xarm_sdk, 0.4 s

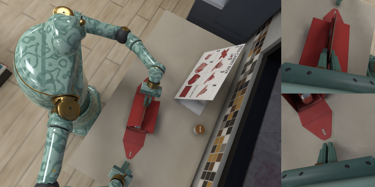R 342 -500 20, 40 52 -75, 80 -61 0, 4. L 488 -195 108, -25 -59 -77, -92 38 0, 9. Base. Camera 295 -476 1180, 15 30 -94, 98 -14 11
right.set_servo_cartesian([342.4, -499.5, 19.9, -179.9, -41.2, 52.7])
right.set_gripper_position(31)
left.set_servo_cartesian([487.8, -195.1, 107.8, -179.9, -40.1, -112.7])
left.set_gripper_position(71)
base.move(0.0, 0.0, 0.0)

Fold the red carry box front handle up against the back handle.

right.set_servo_cartesian([342.5, -499.5, 19.8, -179.9, -41.2, 52.7])
right.set_gripper_position(54)
left.set_servo_cartesian([490.0, -196.0, 100.6, -179.8, -39.8, -112.7])
base.move(0.0, 0.1, 0.0)
